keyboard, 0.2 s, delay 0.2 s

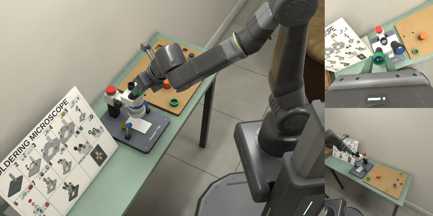R -81 970 889, -45 86 25, 72 17 68, 34. Base. Camera 1236, -1 77 64, 100 1 0

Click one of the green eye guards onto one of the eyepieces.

> d2 r5 s1 x9
